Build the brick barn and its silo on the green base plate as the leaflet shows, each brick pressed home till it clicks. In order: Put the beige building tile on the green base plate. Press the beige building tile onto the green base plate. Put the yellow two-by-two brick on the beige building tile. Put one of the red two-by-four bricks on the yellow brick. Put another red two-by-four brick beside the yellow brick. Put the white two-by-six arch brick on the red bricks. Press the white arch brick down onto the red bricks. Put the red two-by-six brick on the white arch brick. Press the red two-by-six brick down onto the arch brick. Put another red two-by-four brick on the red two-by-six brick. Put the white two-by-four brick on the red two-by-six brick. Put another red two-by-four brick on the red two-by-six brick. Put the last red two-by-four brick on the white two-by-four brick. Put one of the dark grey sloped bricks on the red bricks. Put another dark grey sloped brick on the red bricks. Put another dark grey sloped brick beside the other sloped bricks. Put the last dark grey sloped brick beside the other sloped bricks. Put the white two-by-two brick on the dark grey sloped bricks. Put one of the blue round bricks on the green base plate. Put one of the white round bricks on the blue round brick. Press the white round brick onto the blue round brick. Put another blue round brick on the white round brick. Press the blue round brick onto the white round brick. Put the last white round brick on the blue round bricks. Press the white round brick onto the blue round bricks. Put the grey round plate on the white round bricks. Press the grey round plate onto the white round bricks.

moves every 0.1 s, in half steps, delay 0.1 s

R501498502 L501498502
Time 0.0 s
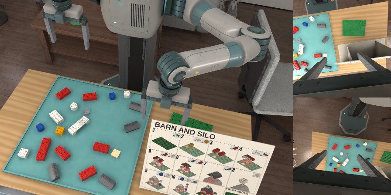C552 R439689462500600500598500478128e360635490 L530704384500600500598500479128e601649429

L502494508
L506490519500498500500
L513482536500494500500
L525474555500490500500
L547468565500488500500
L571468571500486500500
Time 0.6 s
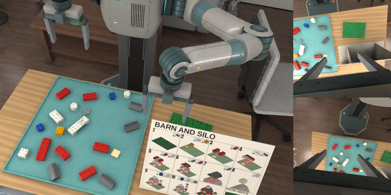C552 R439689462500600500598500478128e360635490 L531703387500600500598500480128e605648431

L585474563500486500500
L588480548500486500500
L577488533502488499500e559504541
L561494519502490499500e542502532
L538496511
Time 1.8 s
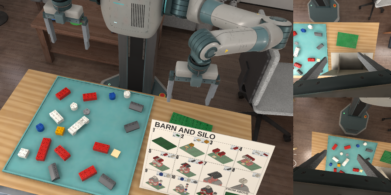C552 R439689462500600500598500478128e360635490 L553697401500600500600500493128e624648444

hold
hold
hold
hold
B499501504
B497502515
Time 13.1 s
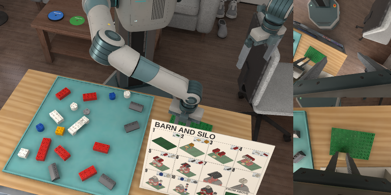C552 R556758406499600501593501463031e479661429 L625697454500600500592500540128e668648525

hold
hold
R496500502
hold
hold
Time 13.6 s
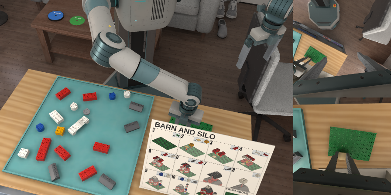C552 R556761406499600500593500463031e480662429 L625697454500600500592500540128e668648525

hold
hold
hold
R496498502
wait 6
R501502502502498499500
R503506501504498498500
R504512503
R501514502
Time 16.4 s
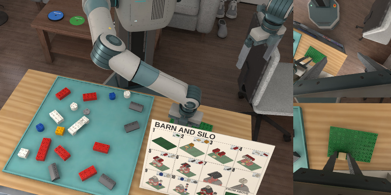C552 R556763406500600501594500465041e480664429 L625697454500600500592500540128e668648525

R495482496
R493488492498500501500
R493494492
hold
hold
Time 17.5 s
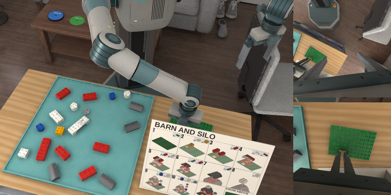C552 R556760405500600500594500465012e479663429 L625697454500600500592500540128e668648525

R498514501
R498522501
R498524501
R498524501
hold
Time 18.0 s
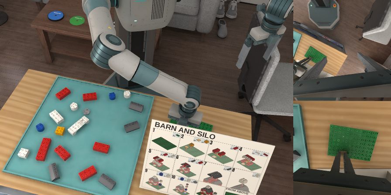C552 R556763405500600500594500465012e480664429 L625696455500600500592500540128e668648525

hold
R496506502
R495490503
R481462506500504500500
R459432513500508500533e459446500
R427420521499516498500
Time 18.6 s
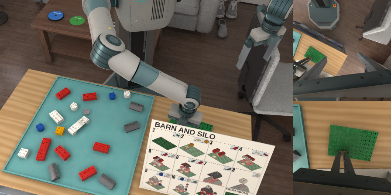C552 R555762405500600500593500464012e479664429 L625697454500600500592500540128e668648525

R396432531500524500500
R375454534502534499500
R365470533502540499500
R361480528503546501500e374462512
R358486528501548502500e380466518
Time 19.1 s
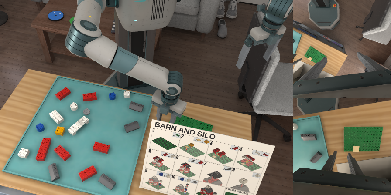C552 R535749410501600499585499448045e457650429 L625697454500600500592500540128e668648525

R358488523501548502500e378472523
R357492521503548501500e377480529
R356492515502548499500
R356492512503548501500e368508538
R356492508501548502500e364526543
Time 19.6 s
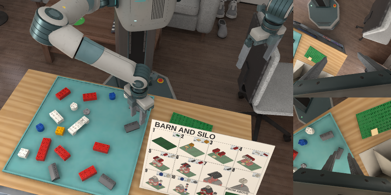C552 R506747414501600499563499422045e430644434 L625697454500600500592500540128e668648525

R356492503501546502500e369528549
R357492501501548502500e370536555
R357492496501548502500e378538560
R357492492500548500500
R357492489500546500500
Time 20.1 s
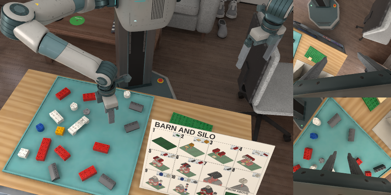C552 R476745414501600500532500405045e401649445 L625697454500600500592500540128e668648525

R359492484501546502500e405540568
R360494481501546502500e414544568
R360500476499544503500
R361506475499540503500
R371520472499530503500
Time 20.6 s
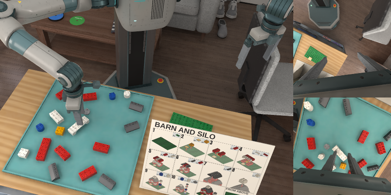C552 R447744410501600500499500400045e380658460 L625697454500600500592500540128e668648525

R386534475501522502500
R419546481
R453550489
R479542495
R493530499
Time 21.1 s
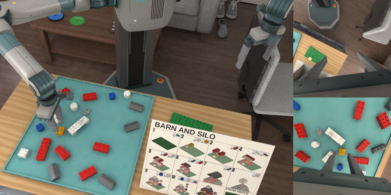C552 R426752404500600501484501401045e372664468 L625697454500600500592500540128e668648525

R498514501498500501500
hold
hold
hold
R501498502
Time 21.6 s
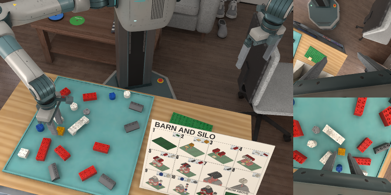C552 R425756404500600500484500401045e372666468 L625697454500600500592500540128e668648525

hold
R504498503
hold
R504498503
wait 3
R506510503e507496492
R509524504e509500488
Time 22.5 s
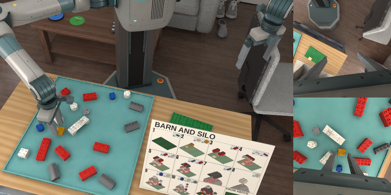C552 R425756404500600500484500401045e372666468 L625697454500600500592500540128e668648525

R509532504e508506489
R505532504e506516490
R502526504e503516494
R499518503e499520498
R499510503e501514497
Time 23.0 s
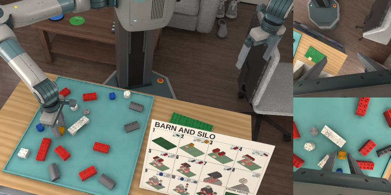C552 R426761404500600500484500401045e373667466 L625697454500600500592500540128e668648525

Re503506496
hold
R501498502500498500460
R501498502500498500460
R500498500498500501469
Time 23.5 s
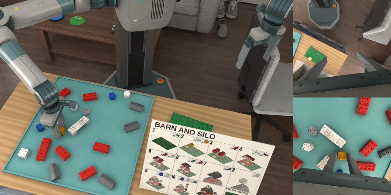C552 R426763405500600500484500401031e373669466 L625697454500600500592500540128e668648525

hold
hold
R499498503
hold
hold
hold
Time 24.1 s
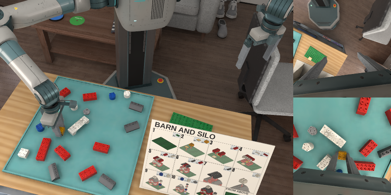C552 R426763404500600500484499401031e373669466 L625697454500600500592500540128e668648525

hold
R501486502
R501470502
R506440503
R515416507
R546410518
R579422532502502499500e521464480
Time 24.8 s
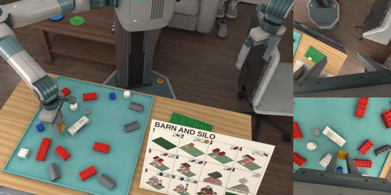C552 R427755405500600499484499401031e372667467 L625697454500600500592500540128e668648525

R609446541
R624466544502504499500
R631482544502506499500
R634490541500506500500
R635496538500506500500e582472428
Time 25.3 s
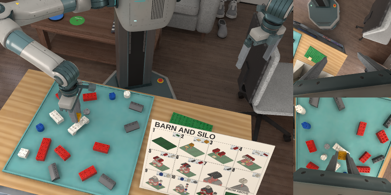C552 R448744412500600500482500402031e379661460 L625697454500600500592500540128e668648525

R636500537499506498500
R638500532501508497500
R639502529501508497500
R639502525501506497500e615484431
R638502523499506498500e619486435
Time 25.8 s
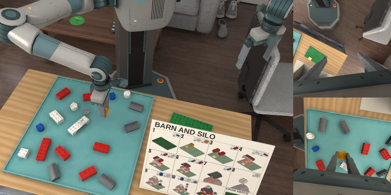C552 R476744419499600500477500403031e398656445 L625697454500600500592500540128e668648525

R638500518499506498500e625486441
R640500515499506498500e632492446
R640500510499508498500e633496452
R641502507e639502458
R639502504499506498500e637504466
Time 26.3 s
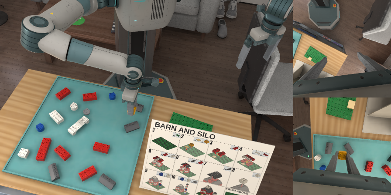C552 R505745423499600500472500404031e425653433 L625697454500600500592500540128e668648525

R640502501501506497500e636508474
R640502497499508498500
R638504493499508498500
R637510491499506498500
R634518486499504498500
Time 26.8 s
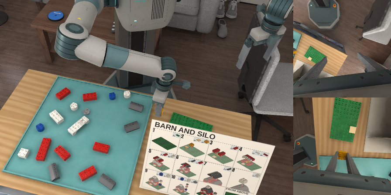C552 R535746423499600500467500406031e454654428 L625697454500600500592500540128e668648525

R624530485499504498500
R608542484
R574552489
R542552493
R514544497
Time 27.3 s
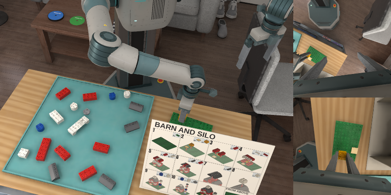C552 R560753420499600501465501406031e478662429 L625697454500600500592500540128e668648525

R504530498
hold
R498506501
hold
hold
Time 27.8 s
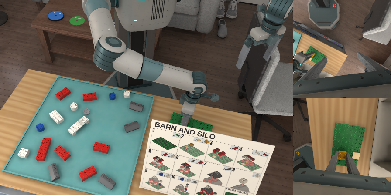C552 R562759420500600500465500406031e481666429 L625697454500600500592500540128e668648525

hold
hold
hold
R496498502
R494498501
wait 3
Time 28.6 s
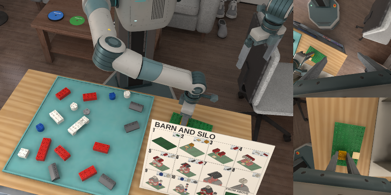C552 R562759419500600500465500406031e480666429 L625697454500600500592500540128e668648525

hold
R499504503
R499512503499502498500
R499518503
R498516501e507508501
R498512501
hold
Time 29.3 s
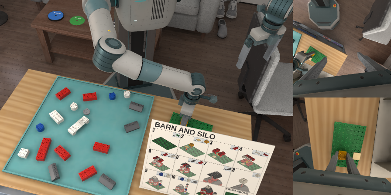C552 R562762420501600500464500407031e480668429 L625697454500600500592500540128e668648525

hold
hold
R498508501
R498512501
R498516501
R498520501
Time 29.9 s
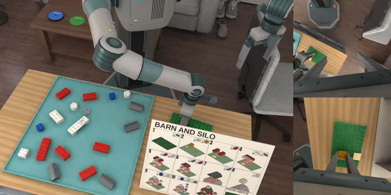C552 R562763420501600500464500407031e481667429 L625697455500600500592500540128e668648525

hold
R498514501
R498506501
R498500501
R498496501
R498494501
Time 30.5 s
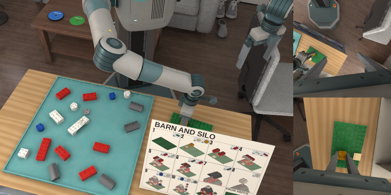C552 R562763420500600500464500407031e481668429 L625697454500600500592500540128e668648525

hold
hold
hold
hold
hold
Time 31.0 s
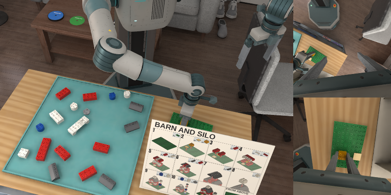C552 R562763419501600500464500407031e481668429 L625697454500600500592500540128e668648525

R498500501
hold
hold
R496500502500500500510
hold
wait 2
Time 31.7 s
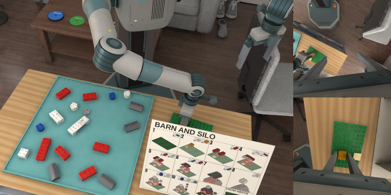C552 R562763420501600500464500407041e481668429 L625697454500600500592500540128e668648525

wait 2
R499486503
R496470502
R489442504
R475422509500504500537
R444418519500510500500
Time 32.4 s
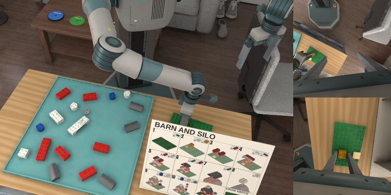C552 R561759420500600500464500407041e480665429 L625697454500600500592500540128e668648525

R412428530500516500500
R386448537500526500500
R373464539500532500500e385456501
R368478542501536502500e382464505
R366486543503538501500e380472511
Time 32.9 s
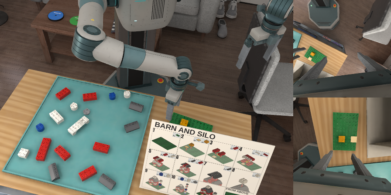C552 R544746425501600499452499412078e462654428 L625697454500600500592500540128e668648525

R365492544503538501500
R363494545503540501500
R363496545503540501500
R365496544501540502500
R365496544501538502500e375494539
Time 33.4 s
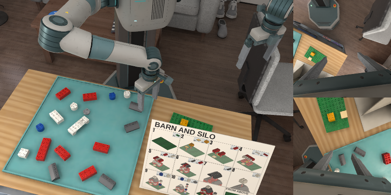C552 R517744433501600499430500429078e435649432 L625697454500600500592500540128e668648525

R365496544501538502500e373498547
R365494544503538501500e371498557
R365496544503540501500e371510564
R366496543501540502500e368516572
R367500545501538502500e369524581
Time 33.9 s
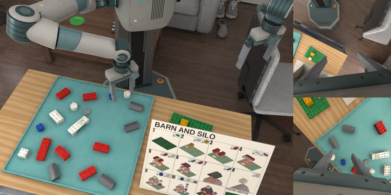C552 R489743441501600499413500451078e407648442 L625697454500600500592500540128e668648525

R367504545501536502500e370534592
R369512544501534502500e372544600
R379524541501526502500e384554600
R394538535501518502500e404566591
R423548526501510502500e433568566
